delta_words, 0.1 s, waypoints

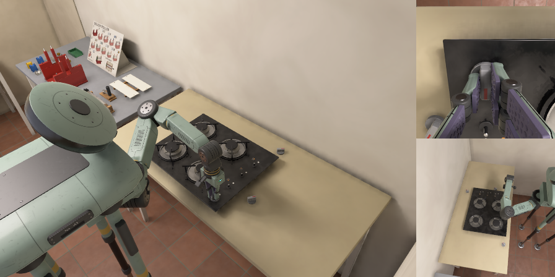R -59 1076 859, 0 100 1, -69 -1 73, 11. Base. Camera 1972, -5 66 75, 100 8 0

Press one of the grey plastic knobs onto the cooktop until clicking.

R tipaway 0 open 13 B500500500
